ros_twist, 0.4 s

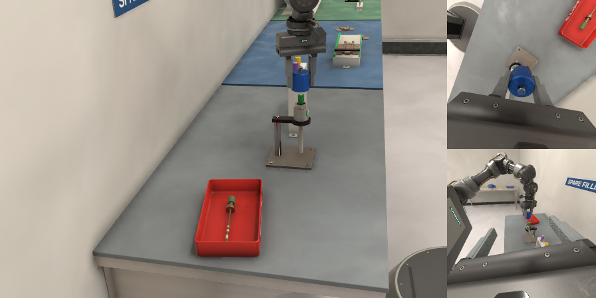R 396 -176 443, 21 97 -15, 96 -16 24, 110. L 540 226 233, 0 1 -100, 94 34 0, 43. Camera 437 1433 662, 22 -87 -45, -97 -22 -6

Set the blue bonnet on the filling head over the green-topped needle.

right_twist: {linear: {x: 0.000, y: 0.000, z: 0.000}, angular: {x: 0.00, y: 0.00, z: 0.00}}
right_gripper: {position: 0.110}
left_twist: {linear: {x: 0.003, y: -0.070, z: -0.079}, angular: {x: 0.00, y: 0.00, z: 0.00}}
left_gripper: {position: 0.033}
